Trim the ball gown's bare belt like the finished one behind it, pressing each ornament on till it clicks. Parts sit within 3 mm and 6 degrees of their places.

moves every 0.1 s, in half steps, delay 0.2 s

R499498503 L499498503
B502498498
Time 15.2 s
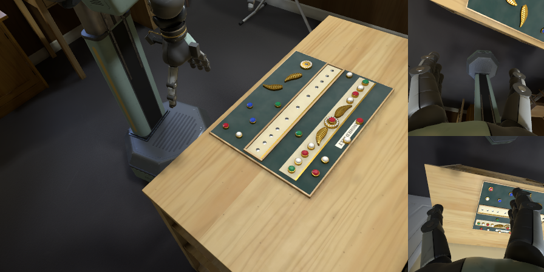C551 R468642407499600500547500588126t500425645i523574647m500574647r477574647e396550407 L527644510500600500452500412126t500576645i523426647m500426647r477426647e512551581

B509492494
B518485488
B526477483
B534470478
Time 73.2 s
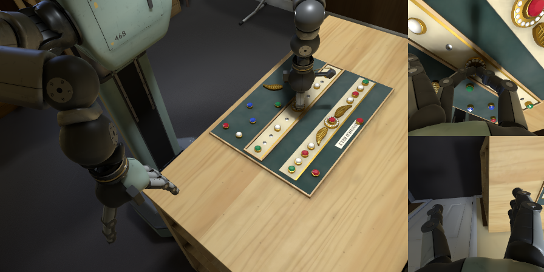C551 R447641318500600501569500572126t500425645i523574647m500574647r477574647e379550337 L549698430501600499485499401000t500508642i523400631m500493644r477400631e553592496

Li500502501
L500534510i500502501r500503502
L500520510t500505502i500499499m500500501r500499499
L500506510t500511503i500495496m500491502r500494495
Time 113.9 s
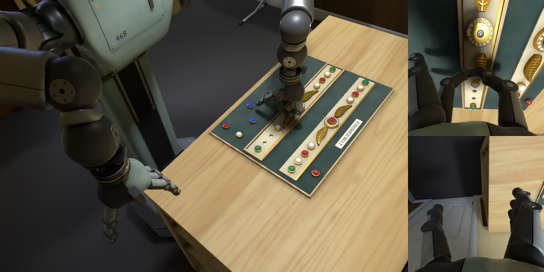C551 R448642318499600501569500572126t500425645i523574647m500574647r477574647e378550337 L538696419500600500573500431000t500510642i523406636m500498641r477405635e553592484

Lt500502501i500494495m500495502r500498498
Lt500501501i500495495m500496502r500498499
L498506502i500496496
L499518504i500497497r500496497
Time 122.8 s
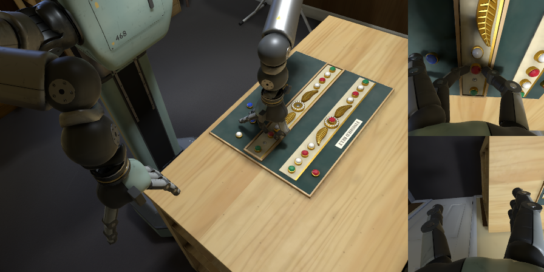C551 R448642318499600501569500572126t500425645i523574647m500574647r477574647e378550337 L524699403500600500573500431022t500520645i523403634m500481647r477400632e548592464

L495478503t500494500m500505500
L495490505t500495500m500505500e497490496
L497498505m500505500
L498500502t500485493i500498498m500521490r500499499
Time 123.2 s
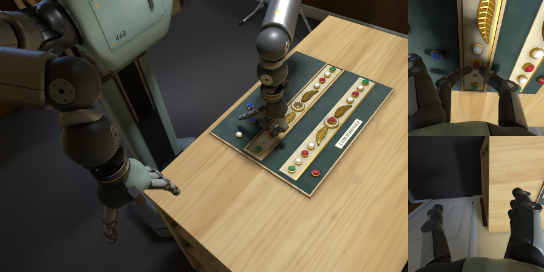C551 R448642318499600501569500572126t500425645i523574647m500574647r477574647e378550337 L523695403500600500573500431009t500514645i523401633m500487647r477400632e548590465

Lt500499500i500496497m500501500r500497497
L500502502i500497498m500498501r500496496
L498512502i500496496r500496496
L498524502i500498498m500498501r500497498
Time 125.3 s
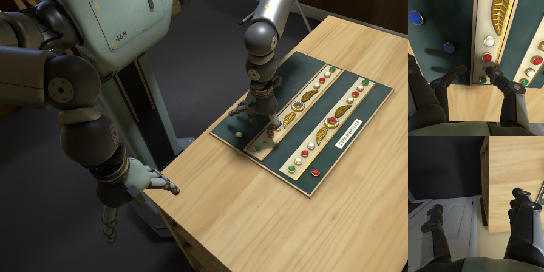C551 R448641318499600501569500572126t500425645i523574647m500574647r477574647e378549337 L512691405500600500573500431033t500526645i523397629m500476647r477397629e546588461

L457514509t500499500
L477508505
hold
hold
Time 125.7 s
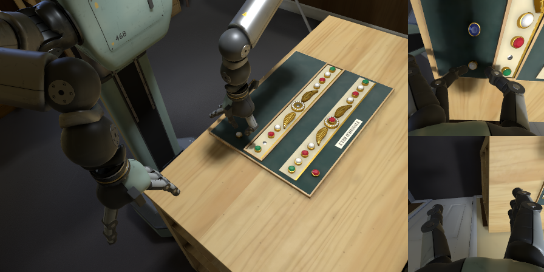C551 R448642318499600501569500572126t500425645i523574647m500574647r477574647e378550337 L500694406500600500573500431030t500525645i523397629m500477647r477397629e544591456

hold
hold
hold
L498516502
L496530503t500498500m500502500
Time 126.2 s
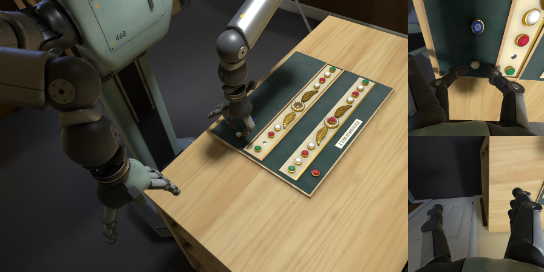C551 R448642318499600501569500572126t500425645i523574647m500574647r477574647e378550337 L499694406500600500573500431030t500525645i523397629m500477647r477397629e544591456

L499530504t500495500m500505500
L501522504m500505500
L500512502t500495500m500505500
Lt500495500m500505500
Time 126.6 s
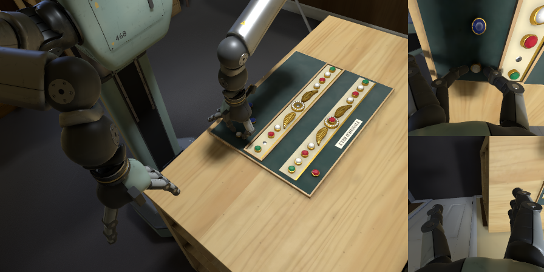C551 R448642318499600501569500572126t500425645i523574647m500574647r477574647e378550337 L499699406500600500573500431027t500523645i523397629m500479647r477397629e543594455

Lt500495500
Lt500495500m500505500
Lt500499499i500501501m500503499
L499506504i500503503r500502502
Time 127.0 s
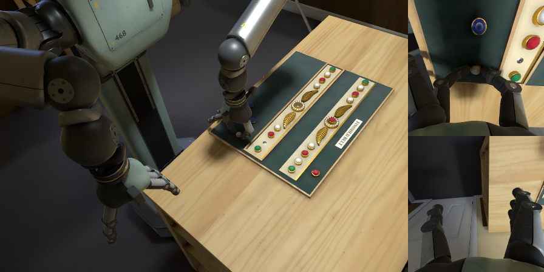C551 R448642318499600501569500572126t500425645i523574647m500574647r477574647e378550337 L499700406500600500573500431020t500519645i523397629m500482647r477397629e543595455

Li500504503r500504503
Li500503502r500504504
hold
Li500501501m500502500r500502502
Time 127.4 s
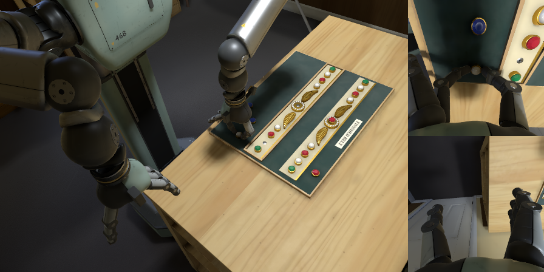C551 R448642318499600501569500572126t500425645i523574647m500574647r477574647e378550337 L499700406500600500573500431020t500520644i523400632m500482646r477400631e543595455

Lr500501500
Li500502502r500499499
Lr500500499
L500500502
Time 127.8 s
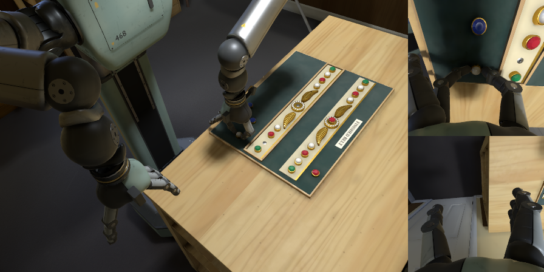C551 R448642318499600501569500572126t500425645i523574647m500574647r477574647e378550337 L499700406500600500573500431020t500520644i523402633m500482646r477402633e543595455

L500494502
L500482502t500498500r500500501
L502468502
L513462495
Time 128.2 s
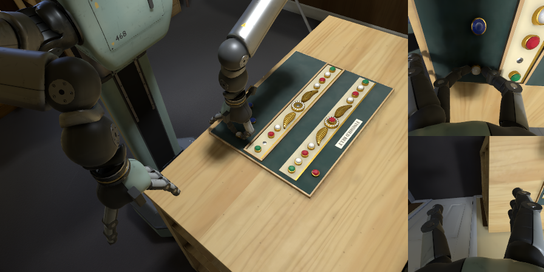C551 R448642318499600501569500572126t500425645i523574647m500574647r477574647e378550337 L499699406500600500573500431020t500520644i523403634m500482646r477402632e543594455

L529462484r500501500
L549476471r500499499
L562490464
L558502467
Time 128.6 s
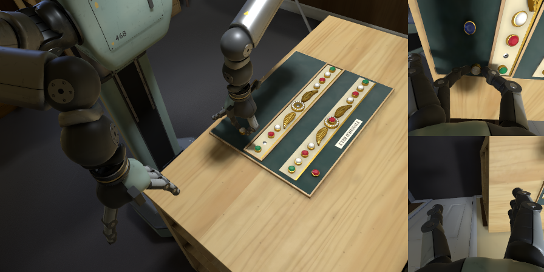C551 R448642318499600501569500572126t500425645i523574647m500574647r477574647e378550337 L503692403500600500573500431019t500519645i523403634m500482647r477403634e544590457

L548508474
L531506483e494498489
L517502492
hold
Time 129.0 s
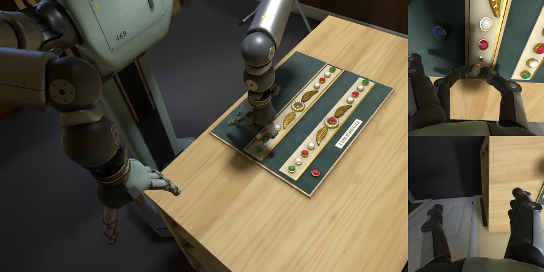C551 R448642318499600501569500572126t500425645i523574647m500574647r477574647e378549337 L516693396500600500573500431019t500519645i523403634m500482647r477403634e544589457

L500500502
hold
hold
hold
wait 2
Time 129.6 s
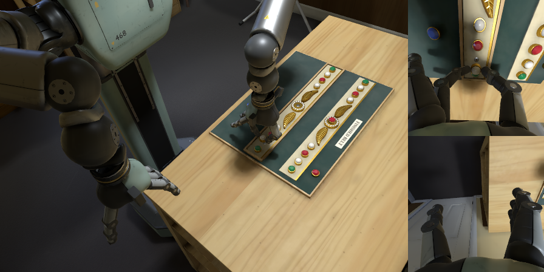C551 R448642318499600501569500572126t500425645i523574647m500574647r477574647e378549337 L517693396500600500573500431019t500519645i523403634m500482647r477403634e544589457

L504514507
L508528511
L508528509
L503518505500500500500
L501508504
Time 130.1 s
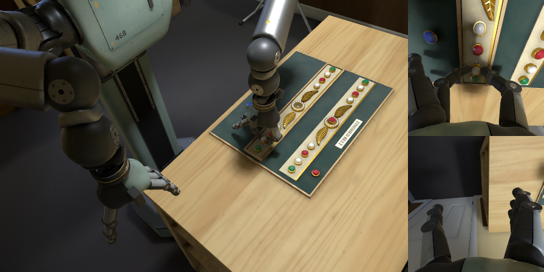C551 R448642318499600501569500572126t500425645i523574647m500574647r477574647e378549337 L518697397500600500573500431019t500519645i523403634m500482647r477403634e544591457

L498502502
hold
Lt500499500
hold
hold
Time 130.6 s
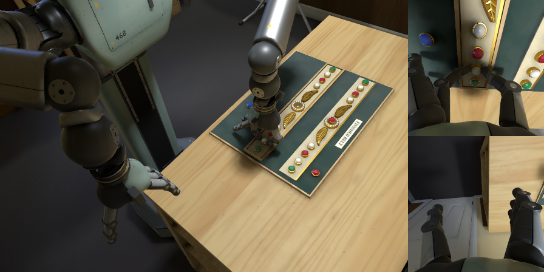C551 R448642318499600501569500572126t500425645i523574647m500574647r477574647e378549337 L518699397500600500573500431019t500519645i523403634m500482647r477403634e544592457

hold
L500498502t500499500m500501500r500499499
Lt500499500m500499500r500499500
L500498502t500501500
Lm500499500r500499499
Lt500502500m500499500r500500501
L498496502t500498500i500495495m500502500r500494495
L498482502t500495500m500505500
L498468502i500495496
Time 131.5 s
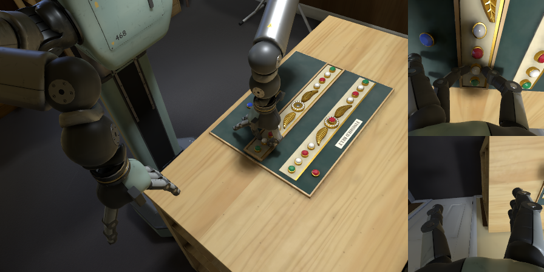C551 R448642318499600501569500572126t500425645i523574647m500574647r477574647e378549337 L518699397500600500572500431022t500520645i523403634m500481647r477403634e544592457

L498476502t500495500m500505500
L497490505t500495500m500505500
L497498505t500493497i500501501m500511496r500499499
Lt500478489i500504503m500532482r500501501
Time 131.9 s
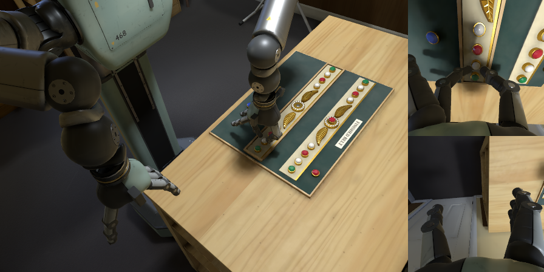C551 R448642318499600501569500572126t500425645i523574647m500574647r477574647e378549337 L518694397500600500572500431012t500516645i523397629m500486647r477399631e545590458

Lt500498500i500501500m500501500r500499499
L500502502t500492497i500501501m500511495r500500499
L498512502t500503502i500497498m500494503r500498498
L498522502t500502501i500499499m500498502
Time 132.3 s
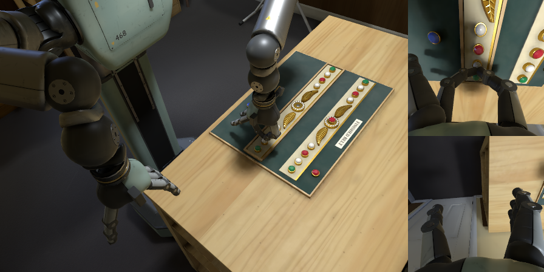C551 R448642318499600501569500572126t500425645i523574647m500574647r477574647e378549337 L517694397500600500572500431000t500510643i523400631m500495644r477399631e545590458

L500530502m500494502
L501540504t500502501i500499499m500495503
L500538502i500498498m500493505r500496496
L501538504t500502502m500493506
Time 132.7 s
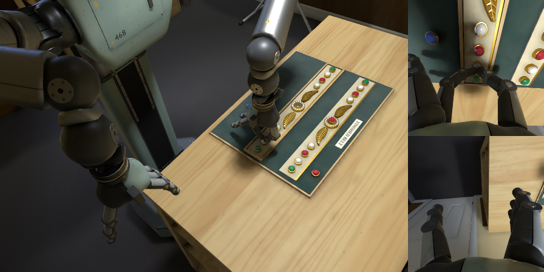C551 R447641318499600500569500572126t500425645i523574647m500574647r477574647e379549337 L517697397500600500573499431000t500510643i523401632m500495642r477400632e544592457

Lt500502503i500496496m500492508
Lt500503503i500496496m500491508r500497498
L499534504t500509503m500484508
L499522504t500515503m500478509r500497497
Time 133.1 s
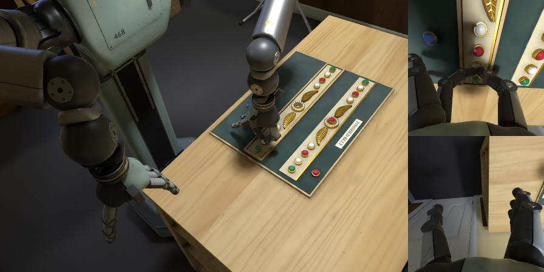C551 R447642318499600501569500572126t500425645i523574647m500574647r477574647e379549337 L517697397501600499573499431000t500510643i523401632m500494642r477400632e544592457

L499508504t500521503m500471509r500499499
L499492504t500520501m500467508
L499480504t500506499m500466507
L510468490500492500500t500499498m500498498
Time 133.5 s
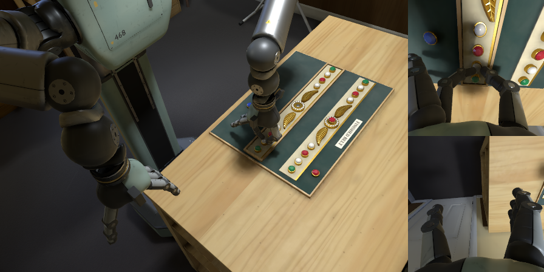C551 R448642318499600501569500572126t500425645i523574647m500574647r477574647e379550337 L518696397500600500572500431024t500523646i523401632m500482648r477398629e544592457

L526472476500484500500t500495499m500511497
L546484458500478500500m500514497
L563494442500472500500e480500463
L570500436500468500500m500504499e477504458
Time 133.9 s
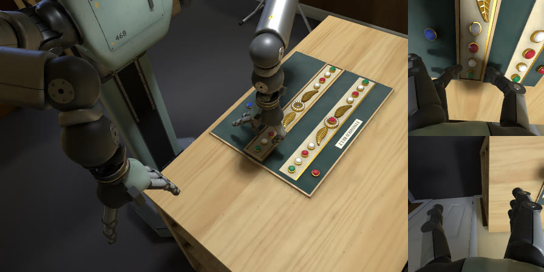C551 R448641318499600501569500572126t500425645i523574647m500574647r477574647e378549337 L520692394500600500576500435040t500526645i523401632m500469649r477398629e544589457

L568498437498468498500
L567498439498468498500
L565500441500470498500
L555502450500474500500
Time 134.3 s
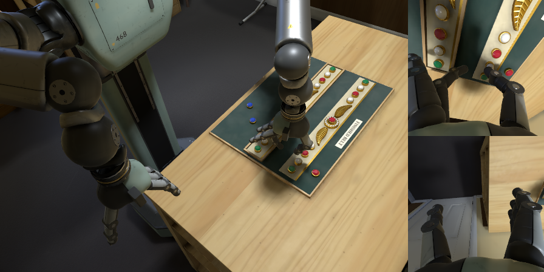C551 R448642318499600501569500572126t500425645i523574647m500574647r477574647e378550337 L535692380500600501589501454030t500524645i523401632m500477647r477398629e539590448

L544504458500478500500
L531504473498486498500
L516500488498492498500
L508498498
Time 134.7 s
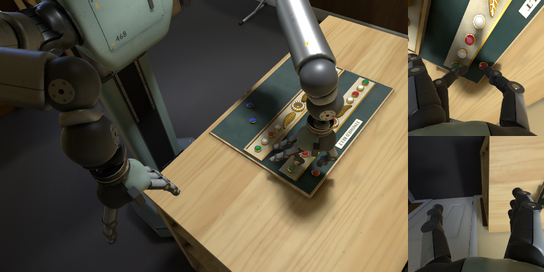C551 R448642318499600501569500572126t500425645i523574647m500574647r477574647e378550337 L548692367499600501597501474029t500524645i523401632m500477647r477398629e528596434

hold
hold
hold
hold
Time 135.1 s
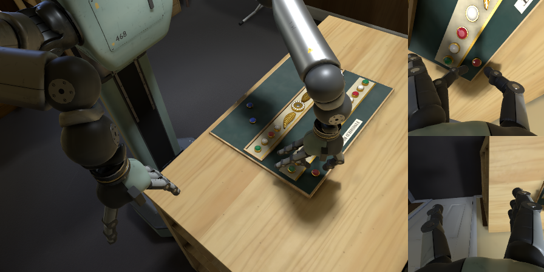C551 R448642318499600501569500572126t500425645i523574647m500574647r477574647e378550337 L550692366500600500597500476029t500524645i523401632m500477647r477398629e527596433

hold
hold
L499500506
hold
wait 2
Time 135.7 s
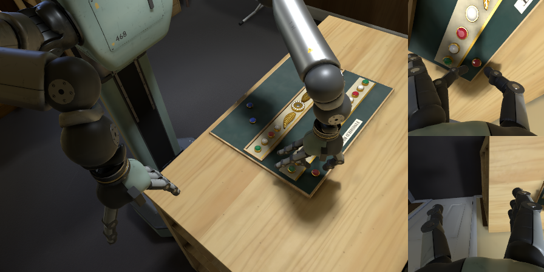C551 R448642318499600501569500572126t500425645i523574647m500574647r477574647e378550337 L550693366500600500597500476029t500524645i523401632m500477647r477398629e528597434

L499510506
L500522508
L501528506
L501526504t500498500i500497497m500502500
L499522504t500495500m500506500
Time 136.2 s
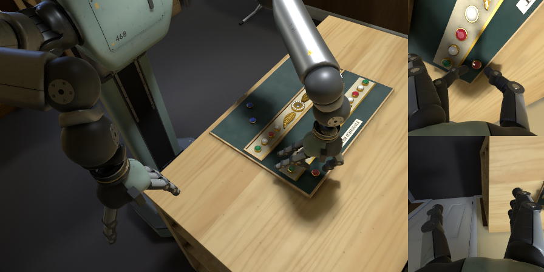C551 R448642318499600501569500572126t500425645i523574647m500574647r477574647e378550337 L550696367500600500597500476029t500524645i523401632m500477647r477398629e527599433

L497520505
Lt500495500m500506500
Lt500495500m500506500
Lt500495500
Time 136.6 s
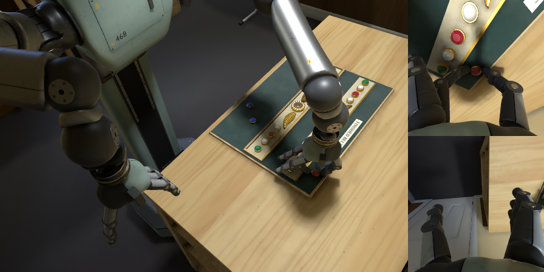C551 R448642318499600501569500572126t500425645i523574647m500574647r477574647e378550337 L550700367500600500597500477023t500521645i523402633m500481647r477398629e527601433

Lt500499500m500501500
Lt500499499i500497497m500503499r500502501
L499506504i500498498r500503502
Lm500504499r500503503
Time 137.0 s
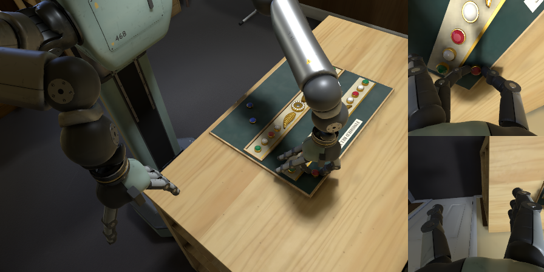C551 R448642318499600501569500572126t500425645i523574647m500574647r477574647e378550337 L550700367500600500597500476019t500519645i523402633m500482647r477399630e526601433

Lt500498500
hold
hold
L499500504i500497498r500500499
L499494504
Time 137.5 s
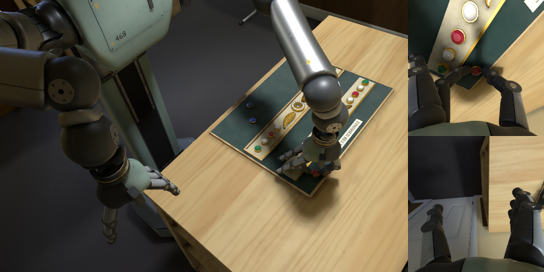C551 R448642318499600501569500572126t500425645i523574647m500574647r477574647e378550337 L550700367500600500597500476018t500519645i523403634m500483647r477401632e526601433

L499480504
L497468507
L498460527500504500500
L497460554500512500500
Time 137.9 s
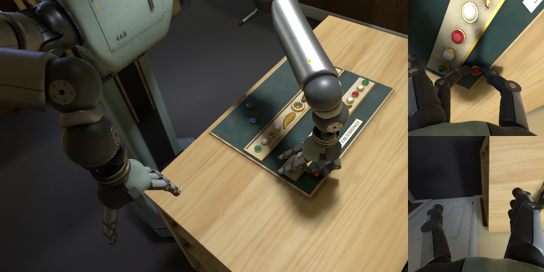C551 R448642318499600501569500572126t500425645i523574647m500574647r477574647e378550337 L550698367500600500597500476018t500519645i523401632m500483647r477404635e528599434

L499472582500518500500
L497490603500524500500e563472593
L497500611500526500500e558478600
L495500611500526502500e547482598
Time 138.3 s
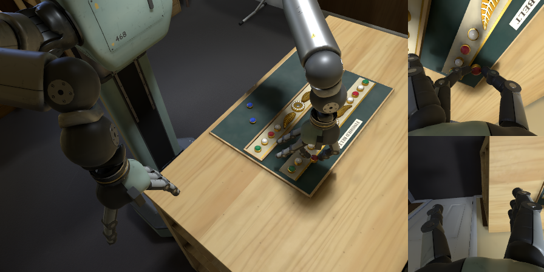C551 R448642318499600501569500572126t500425645i523574647m500574647r477574647e378550337 L550691376500600500595500469018t500519645i523401632m500483647r477405635e537593445

L494498608500526502500
L494500609500526500500
L497498611500526500500
L496498607502526502500
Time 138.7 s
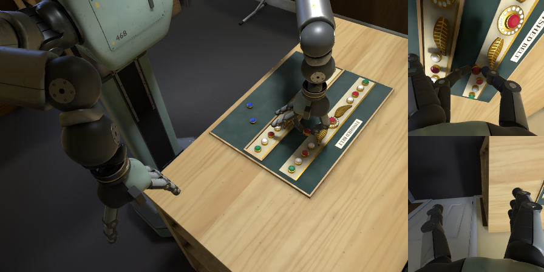C551 R448642318499600501569500572126t500425645i523574647m500574647r477574647e378550337 L549691403500600500586500449018t500519645i523401632m500483647r477405635e550588474

L497500593502522502500
L497500572500518500500
L497498546500512500500
L498498527
